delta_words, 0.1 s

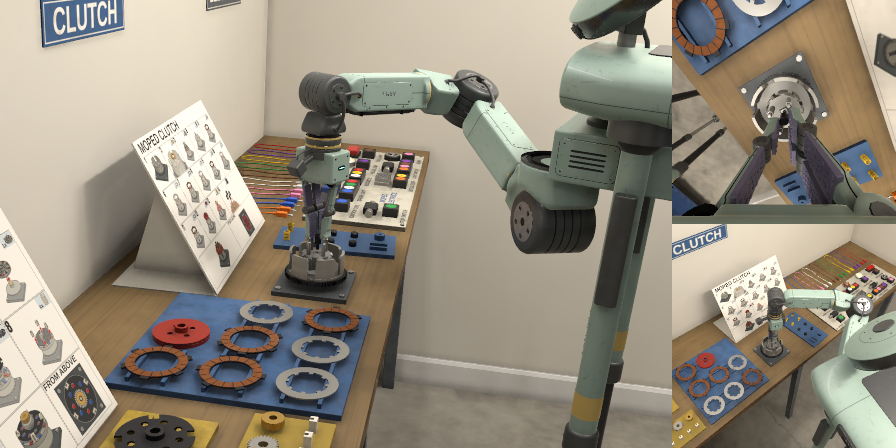R 2 494 1426, 2 100 -1, -79 3 61, 11. Base. Camera 1426, 2 32 95, 100 -6 0

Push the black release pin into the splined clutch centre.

R down 3 tipaway 0 close 2 B500500500
